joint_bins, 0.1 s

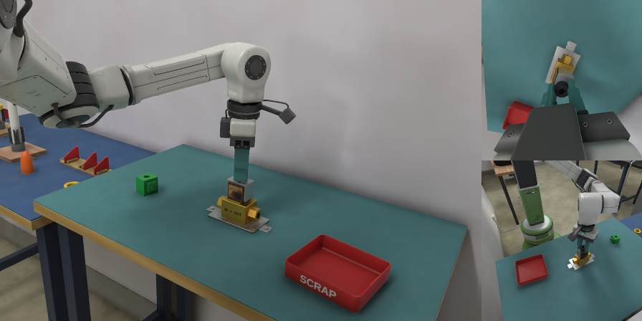R joints -48 62 72 82 -59 -101 -150, 859 55 112, 0 0 -100, 82 57 0, 26. Torso joints 516. Camera 183 -419 460, 76 54 -36, 59 -81 5

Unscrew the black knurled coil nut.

129 127 128 127 129 129 128 49 128
